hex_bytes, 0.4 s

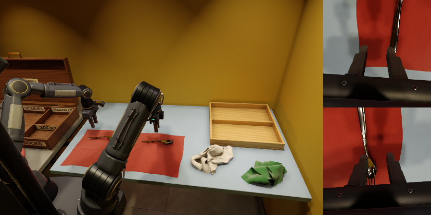R -78 763 919, 0 100 0, 18 0 98, 30. L -466 766 999, 0 100 0, -18 0 -98, 31. Base. Camera 1634, -4 56 83, 100 7 0

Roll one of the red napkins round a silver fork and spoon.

B5088E82C800800800BAF7537B08CA7F57FC803C41800800800
